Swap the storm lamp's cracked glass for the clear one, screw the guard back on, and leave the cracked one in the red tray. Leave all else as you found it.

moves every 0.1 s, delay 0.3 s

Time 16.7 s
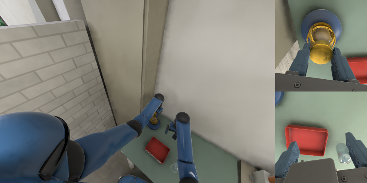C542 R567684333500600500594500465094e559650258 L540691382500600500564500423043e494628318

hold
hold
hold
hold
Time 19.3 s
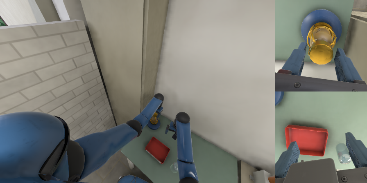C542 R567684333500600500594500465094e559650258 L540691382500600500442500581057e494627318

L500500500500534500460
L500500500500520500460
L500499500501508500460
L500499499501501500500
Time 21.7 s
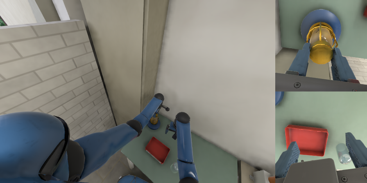C542 R567684333500600500594500465094e559650258 L540691382500600500447500415043e494627318

L501500500500449500500
L501500500500457500500
L501500500501467500513
L501500500501482500500
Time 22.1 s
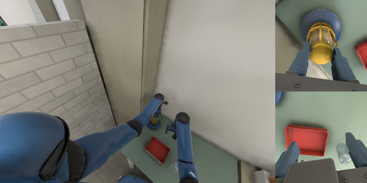C542 R567684333500600500594500465094e559650258 L540691382500600500523500403043e494627318

hold
L500500500500501500500
L500499500500501500500
hold
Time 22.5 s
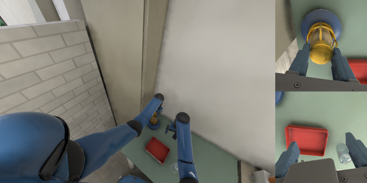C542 R567684333500600500594500465094e559650258 L540691382500600500567500426047e493628317

hold
hold
hold
L500500500500513500500
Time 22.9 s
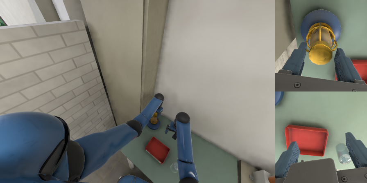C542 R567684333500600500594500465094e559650258 L540691382500600500567500425056e493628317

L500500500500528500500
L500499500500540500500
L500499499500548500500
L500500499500551500500
L500500500500552500500
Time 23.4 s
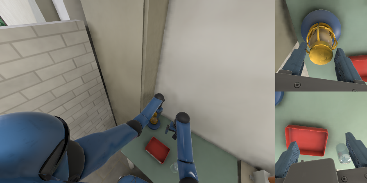C542 R567684333500600500594500465094e559650258 L540691382500600500543500410056e493628318

L500499500500553500500
L499499500500553500500
L499500500500552500500
L500500500500552500500
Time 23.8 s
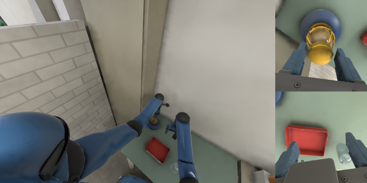C542 R567684333500600500594500465094e559650258 L541691382500600500477500403056e493628318

L500500499500552500500
L500500499500552500500
L500500500500552500500
L500499500500552500500
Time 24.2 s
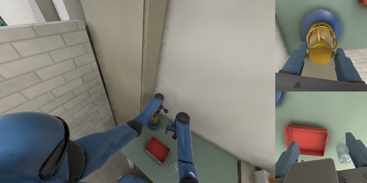C542 R567684333500600500594500465094e559650258 L540691382500600500414500449056e493628318

L500499500500552500500
L500500500500552500500
L500500500500552500500
L500500500500552500500
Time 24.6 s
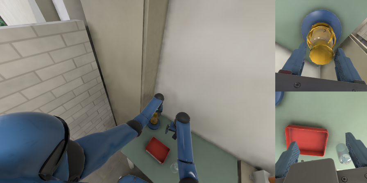C542 R567684333500600500594500465094e559650258 L540691382500600500403500526056e493628318

L500499500500552500500
L500499499500551500500
L499500499501544500500
L499500500501534500460
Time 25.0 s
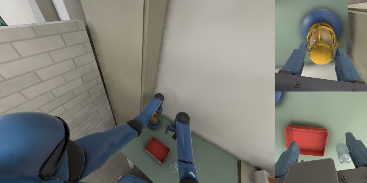C542 R567684333500600500594500465094e559650258 L540691382500600500450500587056e493627318

L500499500500520500460
L500499500500508500460
L500500500500501500500
L500500500500496500500
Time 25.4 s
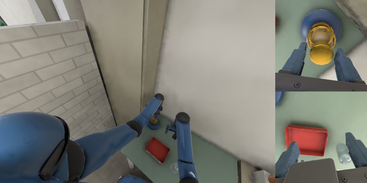C542 R567684333500600500594500465094e559650258 L540691382500600500518500598056e493628317

L500500500500485500460
L500500500500472500490
L500500499500460500490
L500500499500452500490
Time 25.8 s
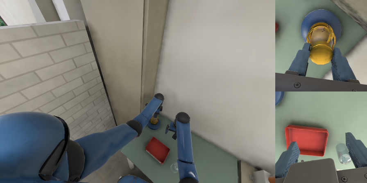C542 R567684333500600500594500465094e559650258 L540691382500600500519500598043e493628317

L500500500500448500500
L500500500500447500500
L500500500500448500500
L500500500500448500500
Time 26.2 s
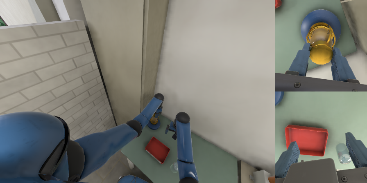C542 R567684333500600500594500465094e559650258 L540691382500600500463500593043e493628317

L500500500500447500500
L500500500500447500500
L500500500500448500500
L500500500500448500500
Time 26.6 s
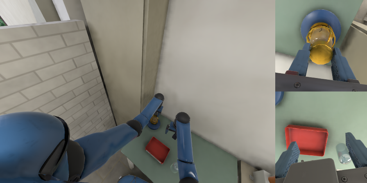C542 R567684333500600500594500465094e559650258 L540691382500600500404500529043e493627318

L500500500500447500500
L500500500500447500500
L500500500500448500500
L500500500500448500500
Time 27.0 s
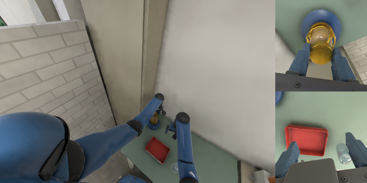C542 R567684333500600500594500465094e559650258 L540690382500600500408500461043e494627318

L500500500500447500500
L500500500500447500500
L500500500500447500500
L500500500500449500500
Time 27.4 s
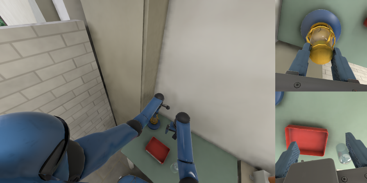C542 R567684333500600500594500465094e559650258 L540690382500600500464500407043e494627318

L500500500500456500500
L500500499500467500513
L500500499500482500500
L500500500500496500500
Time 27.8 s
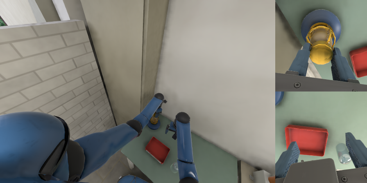C542 R567684333500600500594500465094e559650258 L540690382500600500542500409043e493627318

hold
L500499500
hold
hold
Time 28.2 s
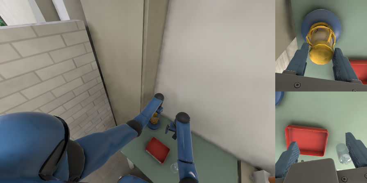C542 R567684333500600500594500465094e559650258 L540691382500600500567500425056e493627318

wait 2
L500499500501513500500
L500499499501527500500
L500500499500539500500
L500500500500547500500
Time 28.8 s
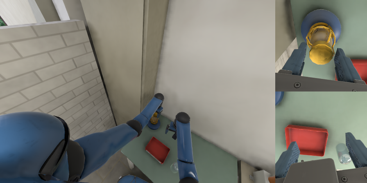C542 R567684333500600500594500465094e559650258 L540690382500600500564500424056e493627318

L500500500500550500500
L500500500500551500500
L500500500500552500500
L500499500500551500500
